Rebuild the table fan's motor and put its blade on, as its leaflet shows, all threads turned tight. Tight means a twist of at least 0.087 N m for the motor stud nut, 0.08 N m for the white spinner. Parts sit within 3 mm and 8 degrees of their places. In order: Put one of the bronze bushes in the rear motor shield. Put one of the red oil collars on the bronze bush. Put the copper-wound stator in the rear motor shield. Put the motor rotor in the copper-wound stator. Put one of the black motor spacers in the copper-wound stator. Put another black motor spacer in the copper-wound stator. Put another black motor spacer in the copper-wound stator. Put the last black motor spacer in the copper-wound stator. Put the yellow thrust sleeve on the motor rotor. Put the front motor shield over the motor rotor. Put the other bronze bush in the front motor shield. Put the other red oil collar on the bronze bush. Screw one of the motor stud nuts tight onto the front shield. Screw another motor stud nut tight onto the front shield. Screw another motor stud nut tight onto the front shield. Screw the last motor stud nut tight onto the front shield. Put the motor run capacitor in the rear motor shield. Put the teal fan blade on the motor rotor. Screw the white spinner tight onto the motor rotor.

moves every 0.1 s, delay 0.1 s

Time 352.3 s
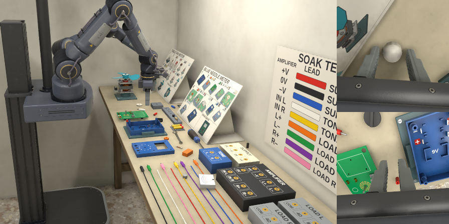C519 R480634659500600500507500400016e451515617 L480657797500600500434500424042e416555781

hold
L499499498500500499460
L500499499500500499460
L500499499500500500460
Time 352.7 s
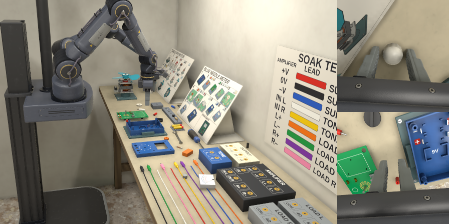C519 R480634659500600500507500400016e451515617 L480658797500600500435500424042e416556781

L499499499
hold
hold
hold
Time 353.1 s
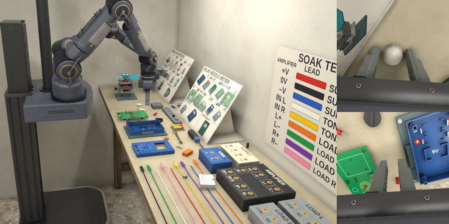C519 R480634659500600500507500400016e451515617 L480658797500600500434500424042e416556781

L499499499500500500471
hold
hold
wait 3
L500481500
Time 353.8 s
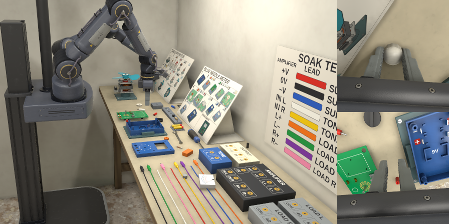C519 R480634659500600500507500400016e451515617 L480658797500600500434500424029e416556781

L500463499
L499451498
L499448495500499500500
L500452483500495500500
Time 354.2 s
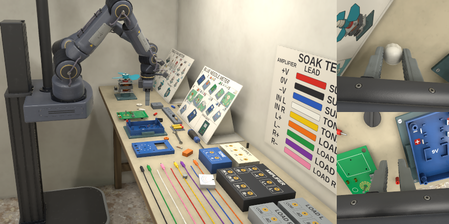C519 R480634659500600500507500400016e451515617 L480643797500600500435500424029e414548780

L501459470500491500500
L502470458500489500500
L503480450500488500500
L503486447500488501500
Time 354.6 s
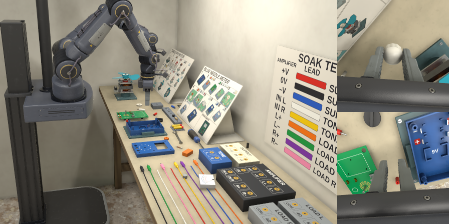C519 R480634659500600500507500400016e451515617 L481627783501600500446501416029e411534774

L502486448500488501500e505486482
L502486448500488500500
L502486448500488500500
L502487448500488500500
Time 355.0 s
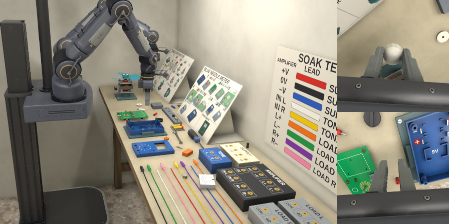C519 R480634659500600500507500400016e451515617 L483621760500600501462501408029e413527765

L502487448499489500500
L502487449499489500500
L502487453500488500500
L502489461500488500500
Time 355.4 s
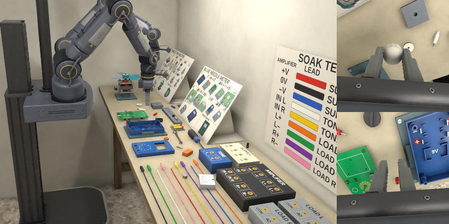C519 R480634659500600500507500400016e451515617 L485616738500600500478500402029e416522755

L501493472500489500500
L500496486499493500500
hold
L499499500
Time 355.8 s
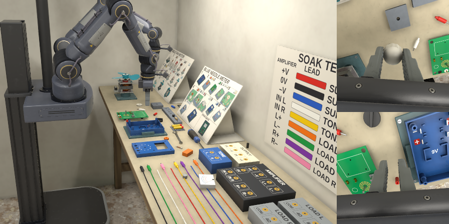C519 R480634659500600500507500400016e451515617 L486613728500600500491500400029e419520749

hold
B500500501
B497503510
B492509526
B486515542
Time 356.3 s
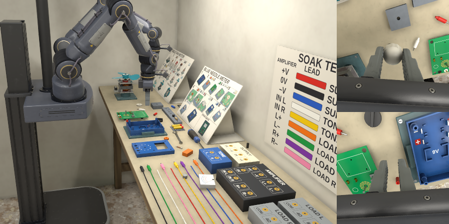C519 R480634660500600500508500400016e451515618 L485613729500600500492500400029e417520750

L497499503500500499500 B482520555
B480522561
B480522563
B482519558
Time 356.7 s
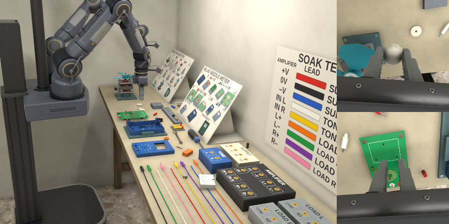C519 R470634684500600500524500403016e448515637 L464613753500600500508500400029e394519762

B486515547
B490511532
hold
hold
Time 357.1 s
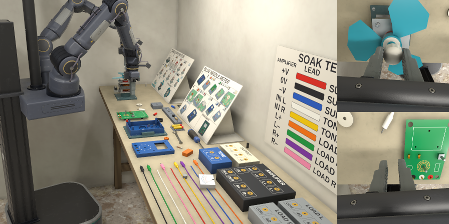C519 R457634703500600500537500407016e443515654 L442613771500600500522500402029e371520770

hold
hold
hold
R498495503503494499524 L498496499500494500500
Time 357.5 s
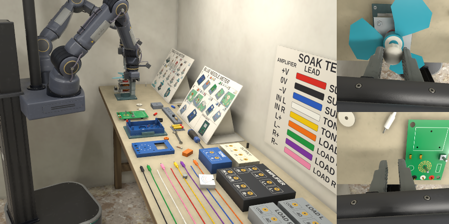C519 R458634703500600500537500407016e443515654 L442613771500600500522500402029e371520770

R499492506507487499500 L499494499500487500500
R498488508508485498500 L500493498500485500500
R497486510508485498500 L500493498500486500500
R497484512508485497500 L499493499500485500500
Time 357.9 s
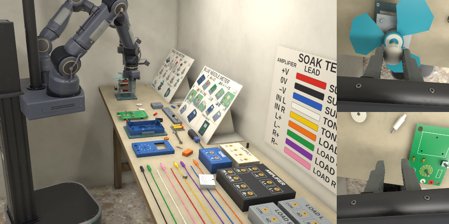C519 R457631706501600508551506414033e442514650 L442612770500600500536500407029e371518768

R497484511507485497500 L499493499500485500500
R497483512507485496500 L499494499500485500500
R497482513508485495500 L499495500500486500500
R496483513508486495500 L499497499500492500500
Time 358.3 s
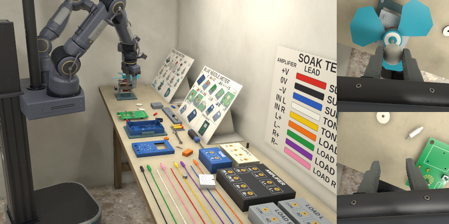C519 R456624711502598520570513429040e441512644 L442609770500600500557500418029e371517766

R496484514507486495500 L499499499
R496486516507486495500
R496488518508485494500
R495492519508485493500
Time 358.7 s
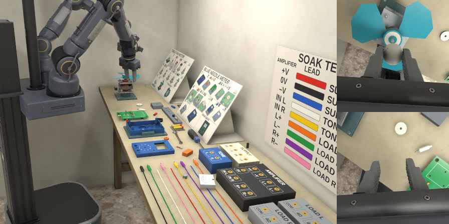C519 R455617717504595531584514447040e440511640 L442608770500600500562500422029e371516766

R494495520507486493500
R494497521507487492500
R495498521507487492500
R494499521507487491500
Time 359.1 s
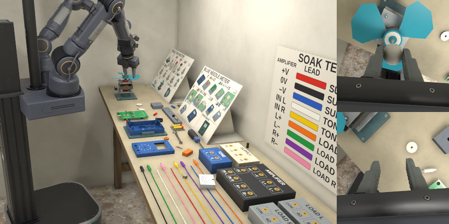C519 R453615726506590543594509468040e440512641 L442609770500600500562500422029e371516766

R495500521507487491500
R494500521507488491500
R495500520506488490500
R494499520506488489500
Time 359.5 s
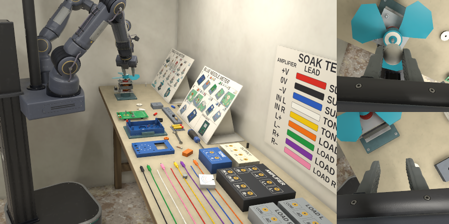C519 R450615735508584553599499488040e441513646 L442609770500600500562500422029e371516766

R494499520506489489500
R493500521506488489500
R494500520506489489500
R495499518506489488500
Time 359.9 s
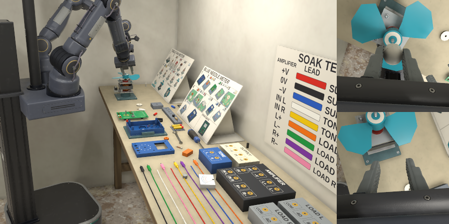C519 R447615746510576564598481507040e429508664 L442609770500600500562500422029e371516766

R496498518506489487500e463497542
R498500515506491487500e471503537
R498502514506491487500e477507533
R498504512505493490500
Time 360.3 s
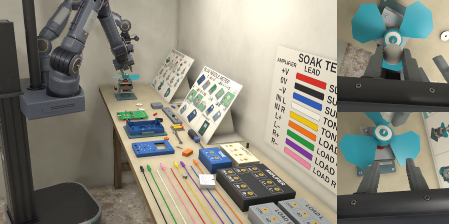C519 R446615753513569571592464518040e417508676 L442609770500600500562500422029e371516766

R498506511503495492500
R499504506
hold
hold
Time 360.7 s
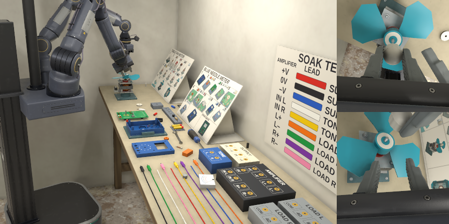C519 R445617757514564576585453523040e412511685 L442609770500600500562500422029e371516766

hold
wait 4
L499510499
L499521499
L499523500
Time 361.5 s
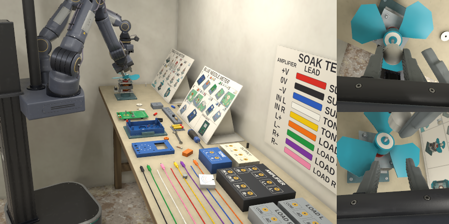C519 R445617757515564576585453523040e412511685 L442610770500600500562500422029e371517766

L499518500
L499513499
L500509499501500499500
L500506499
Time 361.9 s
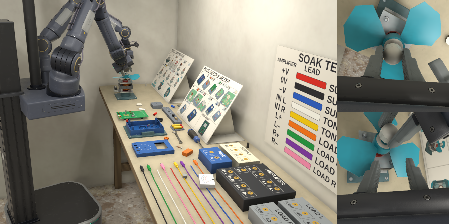C519 R445617757515564576585453523040e412511685 L442619770500600500562500422029e374520767

L499503499
L499501499
hold
hold
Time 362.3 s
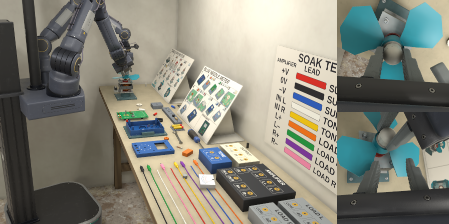C519 R445617757515564576585453523040e412511685 L442621770500600500562500422029e375520767

hold
L499501499500504500500
L499502499500511500500
L499502499500528500500
L499503499500545500500
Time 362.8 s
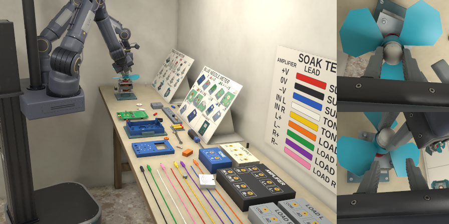C519 R445617757515564576585453523040e412511685 L442621770500600501552500414029e375521767

L499503500500553500500
L499503500500556500500e497513517
L499503499500557501500
L499503499500557500500
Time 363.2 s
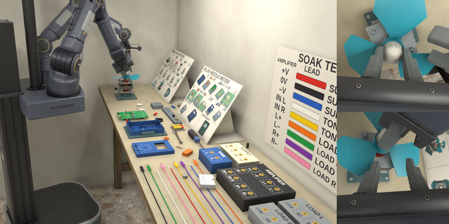C519 R445618757515564576585453523040e412511685 L442621770500600500476500403029e373524773

L499503500500557500500
L499502500500557500500
L499502499500555500500
L499503499500556500500
